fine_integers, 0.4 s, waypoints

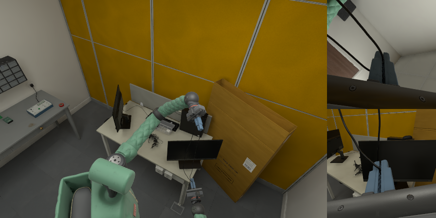R 599 103 450, 17 99 0, 96 -17 21, 2. L 577 133 1018, -10 -98 -16, 53 -19 83, 2. Camera 199 -455 1793, 20 69 -69, 97 -25 3
59853,10316,44962,-12428,-12897,-14861,206,57724,13338,101785,17137,4108,-4946,204

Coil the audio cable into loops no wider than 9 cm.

59760,10696,40187,-13579,-11036,-13553,0,57728,13237,101790,17143,4114,-4949,2
